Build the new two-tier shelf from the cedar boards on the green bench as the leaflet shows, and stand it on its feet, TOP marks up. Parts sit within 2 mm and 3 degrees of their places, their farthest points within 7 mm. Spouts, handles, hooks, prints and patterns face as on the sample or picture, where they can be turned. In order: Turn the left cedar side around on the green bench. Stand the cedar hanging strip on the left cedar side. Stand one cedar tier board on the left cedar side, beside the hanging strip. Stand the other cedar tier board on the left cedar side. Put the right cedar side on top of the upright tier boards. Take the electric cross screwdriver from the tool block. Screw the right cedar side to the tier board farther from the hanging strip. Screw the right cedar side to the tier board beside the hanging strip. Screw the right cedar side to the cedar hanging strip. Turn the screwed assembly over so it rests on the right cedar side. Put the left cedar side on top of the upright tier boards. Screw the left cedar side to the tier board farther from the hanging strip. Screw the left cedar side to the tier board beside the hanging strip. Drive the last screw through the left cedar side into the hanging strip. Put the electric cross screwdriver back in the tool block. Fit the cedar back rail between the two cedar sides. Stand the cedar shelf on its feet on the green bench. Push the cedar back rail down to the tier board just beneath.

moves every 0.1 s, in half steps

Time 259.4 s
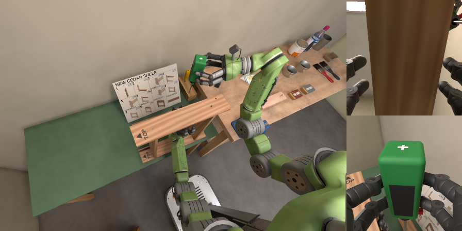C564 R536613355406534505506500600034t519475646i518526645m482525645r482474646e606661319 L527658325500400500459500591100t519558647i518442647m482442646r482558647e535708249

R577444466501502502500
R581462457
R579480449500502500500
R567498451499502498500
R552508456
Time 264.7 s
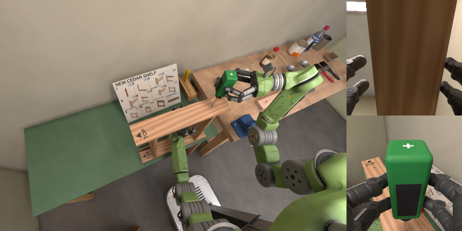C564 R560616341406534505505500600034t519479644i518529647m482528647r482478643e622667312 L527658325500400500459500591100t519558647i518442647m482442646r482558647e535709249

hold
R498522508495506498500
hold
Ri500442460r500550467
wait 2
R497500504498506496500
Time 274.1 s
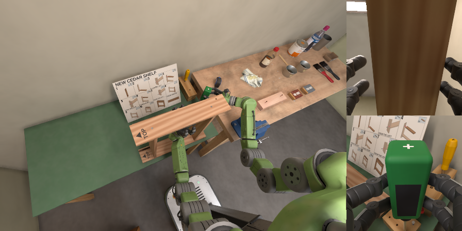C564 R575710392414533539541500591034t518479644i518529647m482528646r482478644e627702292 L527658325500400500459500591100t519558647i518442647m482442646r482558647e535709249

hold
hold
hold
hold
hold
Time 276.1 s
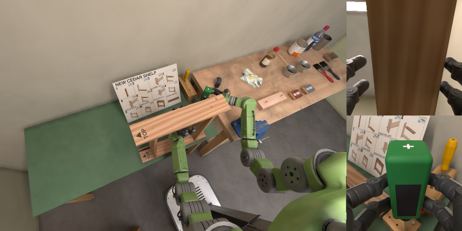C564 R575710392414533539541500591034t518479644i518529647m482528646r482478644e627702292 L527658325500400500459500591100t519558647i518442647m482442646r482558647e535709249

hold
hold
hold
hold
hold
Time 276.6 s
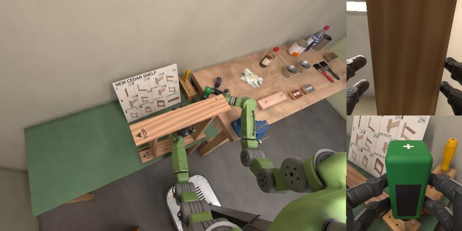C564 R575710392414533539541500591034t518479644i518529647m482528646r482478644e627702292 L527658325500400500459500591100t519558647i518442647m482442646r482558647e535709249

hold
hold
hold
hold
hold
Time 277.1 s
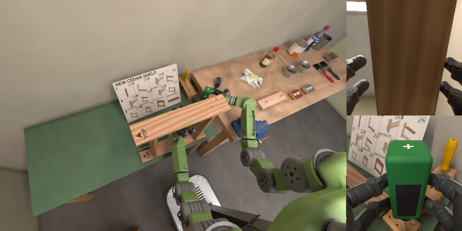C564 R575710392414533539541500591034t518479644i518529647m482528646r482478644e627702292 L527658325500400500459500591100t519558647i518442647m482442646r482558647e535709249

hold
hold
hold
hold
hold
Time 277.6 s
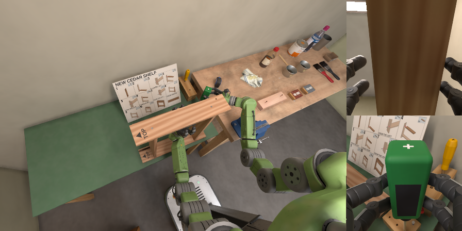C564 R575710392414533539541500591034t518479644i518529647m482528646r482478644e627702292 L527658325500400500459500591100t519558647i518442647m482442646r482558647e535709249

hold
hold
R498496496 L497498504
R500482496 L495498507
R498466496i499442461m499443462r499551463 L496498505
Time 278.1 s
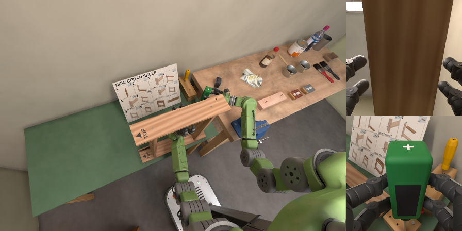C564 R575709392414534538541500591034t518479644i518529647m482528647r482477644e627702292 L527658326500400500459500591100t519558647i518442647m482442646r482558647e535708250

R501456497
R500450496e500496513 Le499496503
R499440494
R499420494499496507500
R499404494499494514500
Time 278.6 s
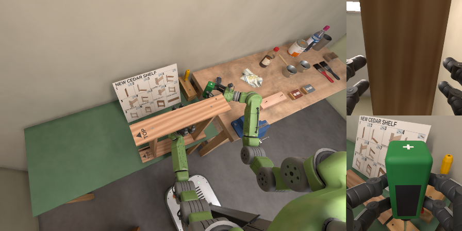C564 R575694392413532537540502592034t518479644i518529647m482528647r482477644e627700295 L527658326500400500459500591100t519558647i518442647m482442646r482558647e535708250

R496394493501490518500
R495390491505486518500
R495388491510486515500
R494388492514486509500
R488390490517486502500
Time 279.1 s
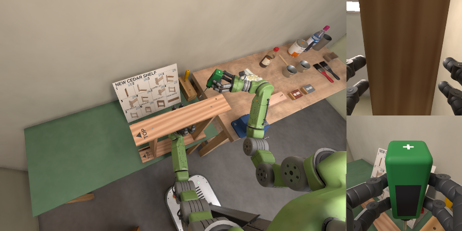C564 R574666390406519529529501596034t518479644i518529647m482528647r482477644e629692305 L527658327500400500459500591100t519558647i518442647m482442646r482558647e535708250

R487388489521488498500
R485390485522490495500
R483390482521490493500
R481390474520490491500
R484390466518492491500e491442543
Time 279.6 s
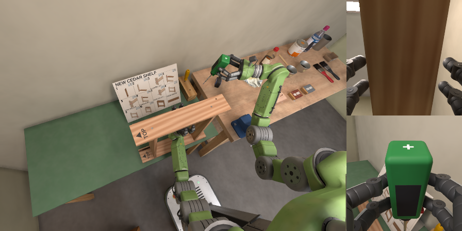C564 R570637387404519522519482597034t518479644i518529647m482528647r482477644e628678317 L527658327500400500459500591100t519558647i518442647m482442646r482558647e535708250

R485396456510492490500e491440539
R488400448505492493500e493440533
R490404439501494493500
R493410431494494494500
R496418420488494495500
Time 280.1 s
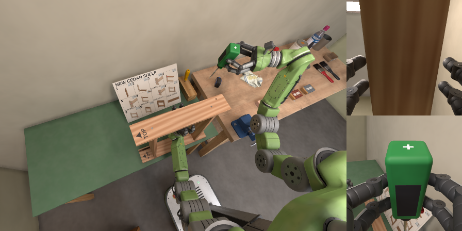C564 R567613375405525518512477597034t518479644i518529647m482528647r482477644e627662325 L527658327500400500460500591100t519558647i518442647m482442646r482558647e535707250

R499426414484494495500
R504438410478496493500
R506454410477496494500
R504490435482496496500
R501520463490496498500
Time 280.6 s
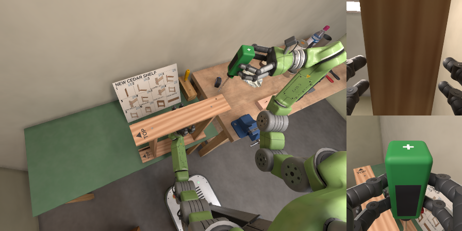C564 R568599351406532508507494600034t518479644i518529647m482528647r482477644e627651322 L527658326500400500459500591100t519558647i518442647m482442646r482558647e535707251

R500522487
hold
R501500497t501539478i499442462m499443463r499551463
Ri499442462m499443463r499551462
hold
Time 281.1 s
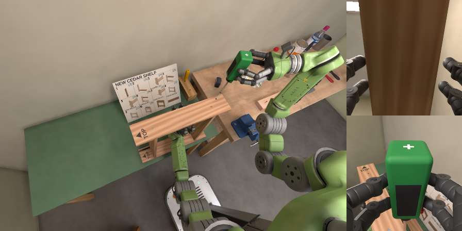C564 R568602350406532506505496600034t519479644i518529647m482528647r482477644e627654321 L527658327500400500459500591100t519558647i518442647m482442646r482558647e535707251

hold
R499498494
L499498494
hold
R500498496
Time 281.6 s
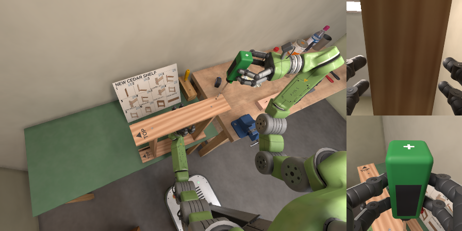C564 R568602350406532506505496600034t519479644i518529647m482528647r482477644e627654321 L527658326500400500459500591100t519558647i518442647m482442646r482558647e535707250

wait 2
Lt500495500i500505500m500506500r500496500
hold
Li500505500m500506500r500496500
Lt500497500i500505500m500506500r500495500
Li500505500m500506500
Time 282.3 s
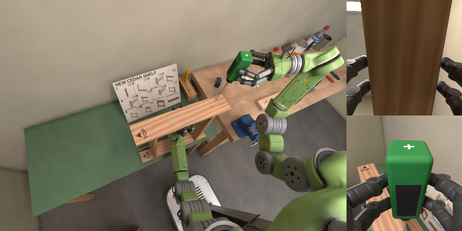C564 R568602350406532506505496600034t519479644i518529647m482528647r482477644e627654321 L527658326500400500459500591090t519553647i518447646m482448646r482554647e535707250

Lt500498500i500505500m500501500r500495500
Lt500501500i500501500m500501500r500499500
Lt500490501i500517500m500518500r500483500
Lt500477499i500534496m500536495r500466496
Lt500468496i500546490m500547490r500453491
hold
Lr500454490
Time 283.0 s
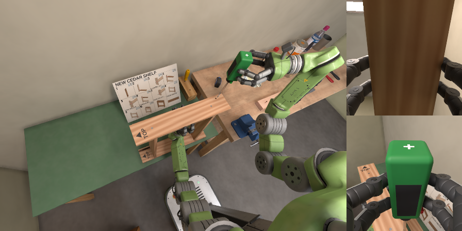C564 R568602350406532506505496600034t519479644i518529647m482528647r482477644e627654321 L527658326500400500459500591082t519550647i518452647m482452646r482550647e535707250

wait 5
L499496498
L499494498
L500494496
L500492496
hold
hold
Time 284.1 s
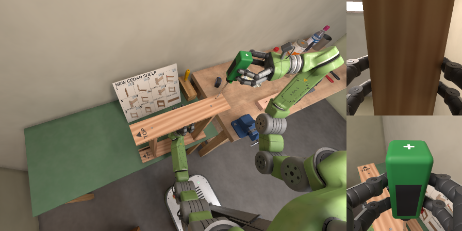C564 R568602350406533506505496600034t519479644i518529647m482528647r482477644e627654321 L527658326500400500459500591082t519550647i518452647m482452646r482550647e535707250

hold
L501492493
hold
L502492492
L502492490
L503492489
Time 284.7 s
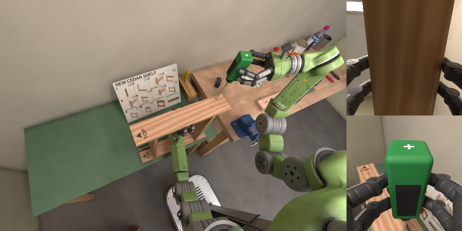C564 R568602350406533506505496600034t519479644i518529647m482528647r482477644e627654321 L527657326500400500459500591082t519550647i518452647m482452646r482550647e535708249

L503492489
hold
hold
hold
L499496498
L499498498
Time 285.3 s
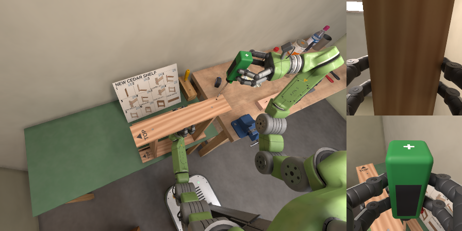C564 R568602350406533506505496600034t519479644i518529647m482528647r482477644e627654321 L527657325500400500459500591082t519550647i518452647m482452646r482550647e536708248

hold
L498500496
hold
hold
hold
hold
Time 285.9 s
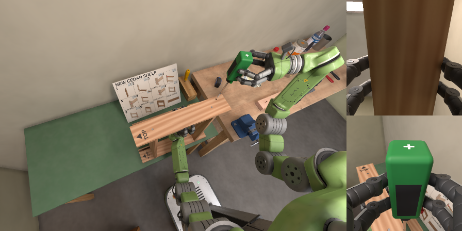C564 R568602350406532506505496600034t519479644i518529647m482528647r482477644e627654321 L527658325500400500459500591082t519550647i518452647m482452646r482550647e535708249

hold
L499500498
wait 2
Lt500477498i500534494m500535494r500465495
Rt499539478r500552461 L499500498t500492500i500512500m500512500r500488500
Lt500501500i500499500m500499500r500501500
Lt500501500i500499500m500499500r500501500
Lt500502500i500499500m500499500r500502500
Lt500502500i500499500m500499500r500502500
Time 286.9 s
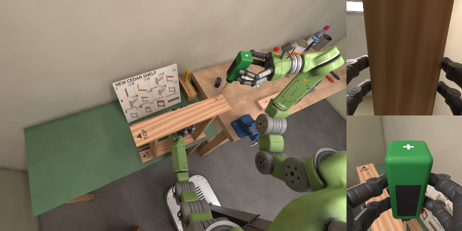C564 R568602350406532506505496600034t519479644i518529647m482528647r482478644e627654321 L527658325500400500459500591088t519553647i518449647m482449646r482553647e535708249

Lt500506500i500495500m500495500r500505500
Li500492500m500492500r500506500
Li500494500m500494500r500504500
Lt500501500r500501500
hold
Lt500499500
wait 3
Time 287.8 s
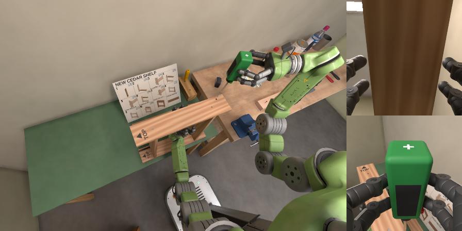C564 R568602350406532506505496600034t519479644i518529647m482528647r482478644e627654321 L527658325500400500459500591099t519557647i518443647m482442647r482558647e535708249

R498508496500502500500
R498518496
R498522496
R500520496
R500520496
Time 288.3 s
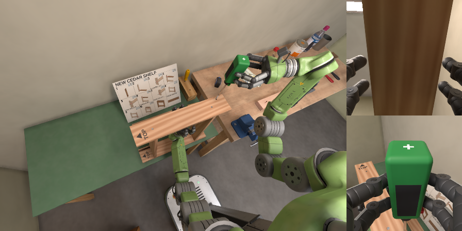C564 R568607350406532507506496600034t519479644i518529647m482528647r482478644e627658319 L527658325500400500459500591099t519557647i518443647m482442647r482558647e535708249

R500518496
R498520501
R499520507i500442460m500443461r500551466 L498500501
R497508504
hold
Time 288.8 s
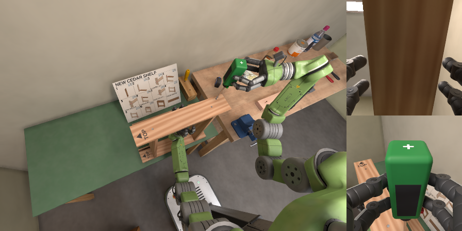C564 R568610350406532507506496600034t519479644i518529647m482528647r482477644e627661317 L527658326500400500459500591099t519557647i518443647m482442647r482558647e535708250

hold
hold
hold
hold
hold
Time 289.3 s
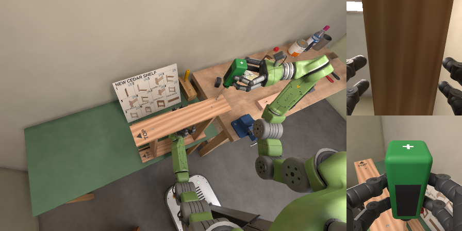C564 R568610350406533507506496600034t519478644i518529647m482528646r482477644e627661317 L527658325500400500459500591099t519557647i518443647m482442647r482558647e535708249

hold
R500500496
hold
hold
R499502498
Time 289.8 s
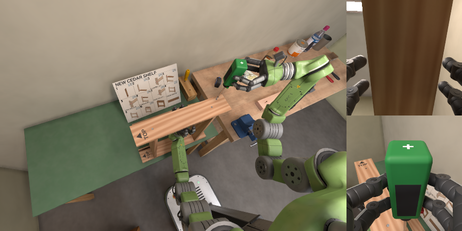C564 R568610350406533507506496600034t519478644i518529647m482528646r482477644e627661317 L527658325500400500459500591099t519557647i518443647m482442647r482558647e535708249

hold
hold
hold
hold
R497502499
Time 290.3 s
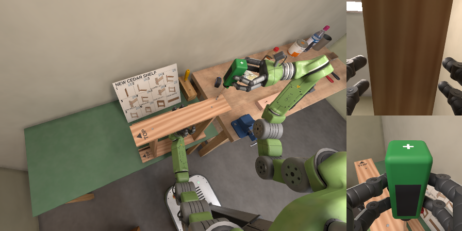C564 R568610350406533507506496600034t519479644i518529647m482528646r482477644e627661317 L527658325500400500459500591099t519557647i518443647m482442647r482558647e535708249

hold
hold
R499504498
hold
R498504501
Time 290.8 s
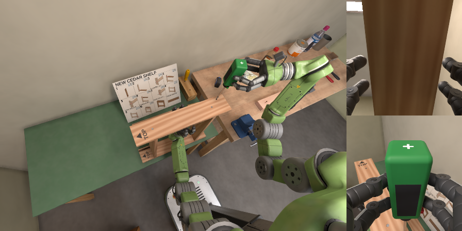C564 R568610350406532507506496600034t519479644i518529647m482528646r482477644e627661317 L527658325500400500459500591099t519557647i518443647m482442647r482558647e535708249

hold
R498506501
hold
hold
hold
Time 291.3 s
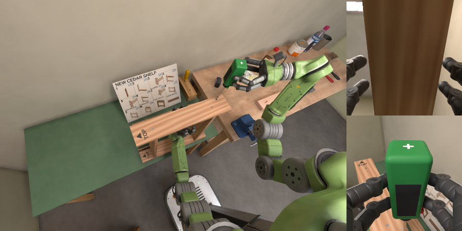C564 R568610350406532507506496600034t519479644i518529647m482528646r482477644e627661317 L527658325500400500459500591099t519557647i518443647m482442647r482558647e535708250

hold
R496510502497502499500
R496514502
R497516504
R497520506
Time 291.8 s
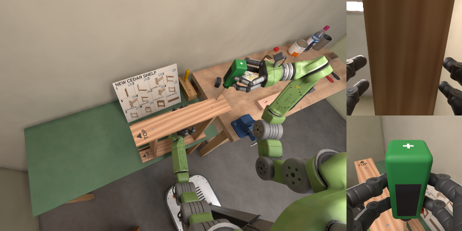C564 R568611350406532507506496600034t519479644i518529647m482528646r482477644e627662317 L527658325500400500459500591099t519557647i518443647m482442647r482558647e535707250

R496522509496500500500
R495524512
R496524514
R495524512
R495524512
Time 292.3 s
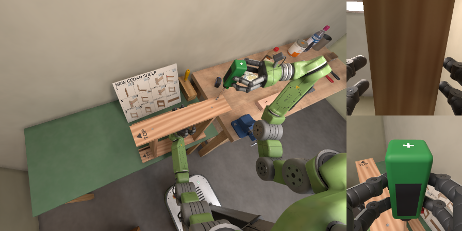C564 R568611350405532506505496600034t519479644i518529647m482528646r482477644e627662317 L527658325500400500459500591099t519557647i518443647m482442647r482558647e535707250

R494524510
R495526512
hold
hold
hold
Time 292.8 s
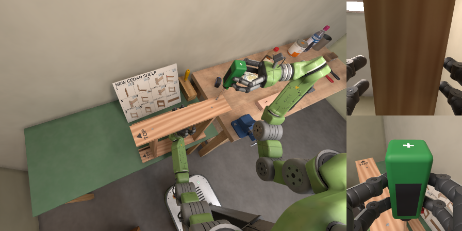C564 R568612350405532506505496600034t519479644i518529647m482528646r482477644e627663317 L527658325500400500459500591099t519557647i518443647m482442647r482558647e535707250

hold
hold
hold
hold
R496520509497504499500
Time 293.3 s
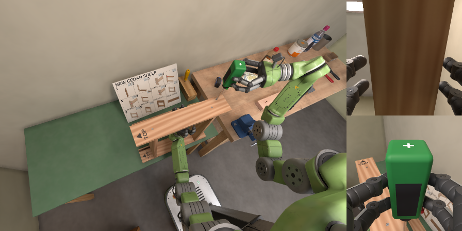C564 R568612350405532506505497600034t519479644i518529647m482528646r482477644e627663317 L527658325500400500459500591099t519557647i518443647m482442647r482558647e535707250

hold
R496520509
hold
R498520508
R498520508
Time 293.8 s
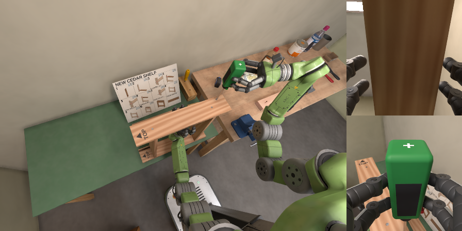C564 R568613350405532506505497600034t519479644i518529647m482528646r482477644e627663317 L527658325500400500459500591099t519557647i518443647m482442647r482558647e535707250

R496520509
R496520509
R496520509
R496520509
R495522507
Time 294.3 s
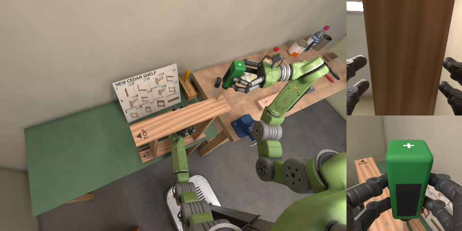C564 R568613350405532506505497600034t519479644i518529647m482528646r482477644e627664317 L527658325500400500459500591099t519557647i518443647m482442647r482558647e535707250

hold
hold
R496522509
hold
hold
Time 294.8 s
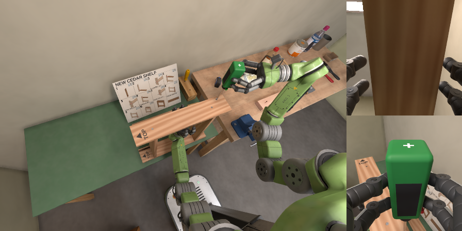C564 R568614350405532506505497600034t519479644i518529647m482528646r482478644e627664316 L527658325500400500459500591099t519557647i518443647m482442647r482558647e535707250

hold
hold
hold
R498520508
R498520510
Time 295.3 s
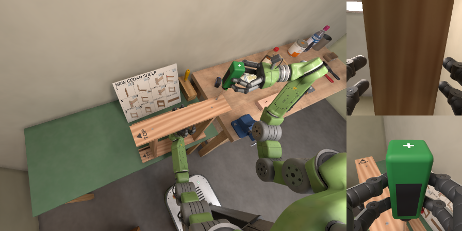C564 R568614350405532505505497600034t519479644i518529647m482528646r482478644e627664316 L527658325500400500459500591099t519557647i518443647m482442647r482558647e535707250

R498520510
R498522508
hold
hold
hold
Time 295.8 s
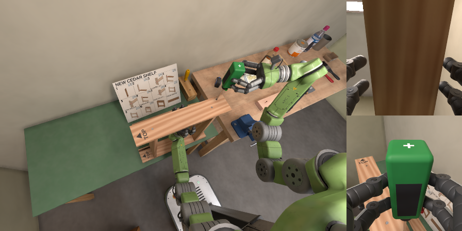C564 R568614350405532505504497600034t519479644i518529647m482528646r482478644e627665316 L527658325500400500459500591099t519557647i518443647m482442647r482558647e535707250

hold
R496522509
hold
hold
hold
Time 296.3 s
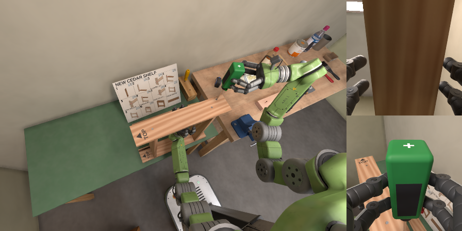C564 R568615350405532505504497600034t519479644i518529647m482528646r482478644e627665316 L527658325500400500459500591099t519557647i518443647m482442647r482558647e535707250

hold
hold
R498520508
hold
hold
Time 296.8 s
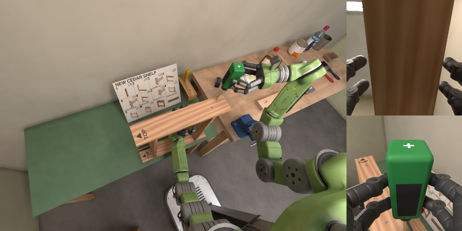C564 R568615350405532505504497600034t519479644i518529647m482528646r482478644e627665316 L527658325500400500459500591099t519557647i518443647m482442647r482558647e535707250

R498520510
hold
R498520508
hold
R498520508
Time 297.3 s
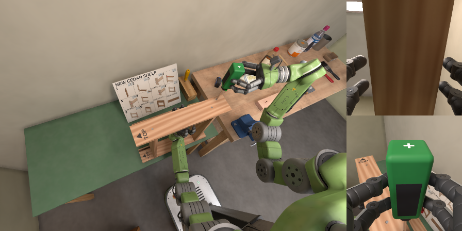C564 R568615350405532505504497600034t519479644i518529647m482528646r482478644e627665316 L527658325500400500459500591099t519557647i518443647m482442647r482558647e535707250

hold
R496520509
R496520509
hold
R498520508
